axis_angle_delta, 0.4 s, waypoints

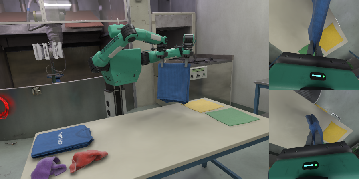R 330 245 1201, -1 -1 -100, -42 91 0, 8. L 510 331 1200, -8 -4 -100, -42 91 0, 7. Base. Camera 1447 -839 1383, -80 55 -23, 58 81 -7

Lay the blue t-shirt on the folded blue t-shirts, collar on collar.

right position: 0.0 0.0 0.0; rotation: 0.00 0.19 -0.98 0.2; gripper: 0.5
left position: 0.0 0.0 0.0; rotation: 0.17 -0.04 -0.98 0.2; gripper: 0.5
base: -0.2 -3.1 -2.6
